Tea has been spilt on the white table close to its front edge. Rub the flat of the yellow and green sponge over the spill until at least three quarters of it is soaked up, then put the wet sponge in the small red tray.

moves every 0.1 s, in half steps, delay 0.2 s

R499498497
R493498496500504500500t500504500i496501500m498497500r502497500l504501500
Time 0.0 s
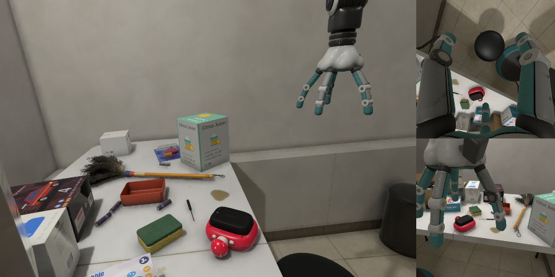C518 R586530399500600500473500404158t500410647i585472647m553573647r447573647l415472647e576408317

R483498494500508500500t500507500i493502500m496494500r504494500l507502500
R464498487500518500500t500510500i491503500m494492500r506492500l509503500
R443500479500530500500t500510500i490503500m494491500r506491500l510503500
R422500473500542500500t500509500i490504500m494491500r506491500l510504500
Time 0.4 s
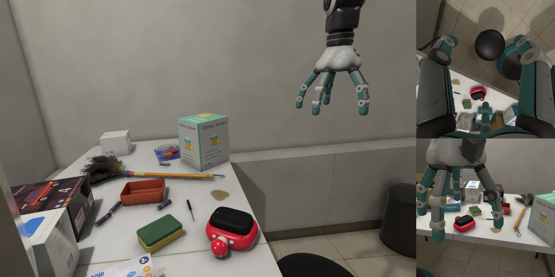C518 R583530399500600500468500405153t500415647i580474647m550568647r450568647l420474647e575407317

R407500468500552500500t500506500i490504500m494491500r506491500l510504500
R399498466500556500500t500505500i490504500m493491500r507491500l510504500
R397500465500556500500t500505500i496501500m497497500r502497500l504501500
R394500466500558500500t500507500i496501500m497497500r503497500l504501500
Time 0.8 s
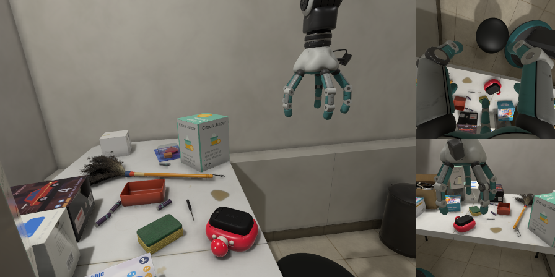C518 R565530393500600500438500421128t500426647i568478647m542558647r458558647l432478647e568404314

R395500464500558500500t500503500i499500500m500500499r501500500l501500500
R397500465499558502500t500504501i486504500m492488500r509488500l514504500
R397500465501558503500t500498500i499500500m500499500r500499500l501500500
R397500465502558501500t500501499i500500499m500499500r500500499l500500499
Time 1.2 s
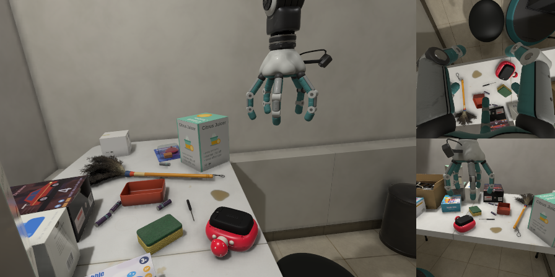C518 R542530386501600500411501455118t500432647i564479647m539554647r461554647l436479647e558402310

R395500464500558500500t500504500i498501500m498498500r501498500l502501500
R397502465499558502500t500503500i502499500m501502500r499502500l498499500
R397502465499558502500t500502500
R397500465499558502500i503499500l497499500
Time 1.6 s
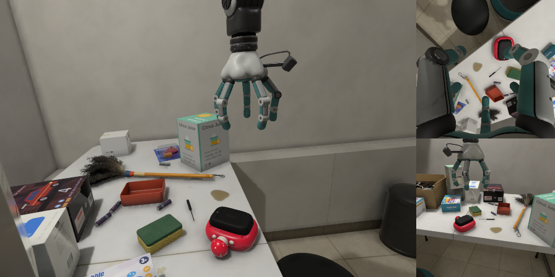C518 R518531379501600500400501498110t500434647i559481647m536550647r463550647l441481647e548401307

R397502465499558502500
R400504464499558502500
R400502464502558501500
R409500469502552501500
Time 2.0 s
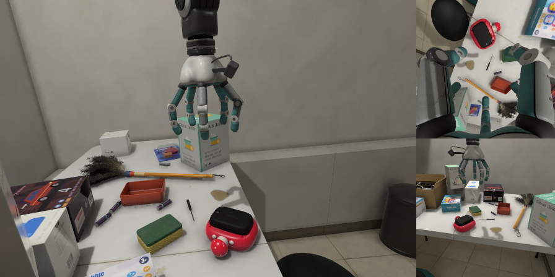C518 R495532371501600500409501541113t500435647i561480647m538552647r462552647l439480647e538404305

R422500473499544502500
R444500482499532502500
R466500488499522502500
R482498491499512502500
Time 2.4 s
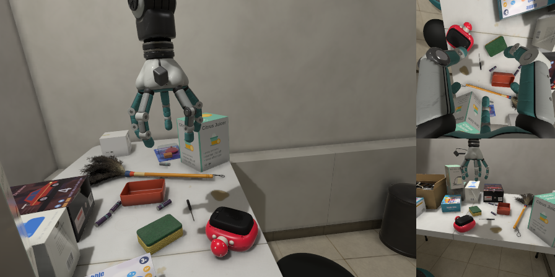C518 R476533365501600500429501571113t500435647i562480647m538552647r462552647l438480647e528408303

hold
hold
hold
hold
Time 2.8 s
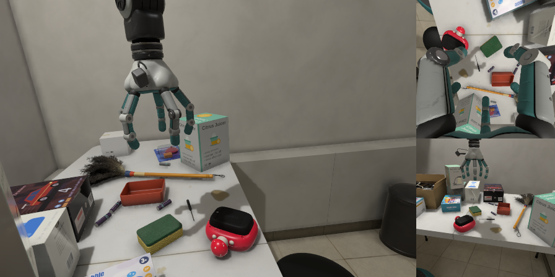C518 R472533364500600499435501576113t500435647i562480647m538552647r462552647l438480647e526409303

hold
R504498500
hold
R503496499
